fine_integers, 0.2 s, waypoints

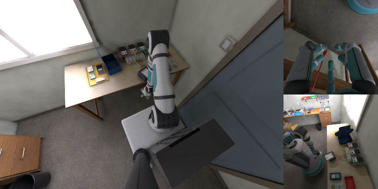R 427 -101 761, 29 2 -96, 37 92 13, 45, tips 0 -30 147, 29 -9 147, 18 25 146, -18 25 147, -29 -9 147. Base. Camera 0 157 1696, 41 -21 -89, -44 -90 0
42713,-10120,76107,5744,27929,1099,4483,0,-3037,14677,2866,-940,14667,1795,2462,14636,-1771,2470,14697,-2920,-900,14699,0,0,0

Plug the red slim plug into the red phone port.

42742,-10197,75938,5772,27912,1079,4498,0,-3013,14675,2871,-951,14663,1807,2468,14631,-1785,2473,14693,-2933,-896,14695,-5,0,1
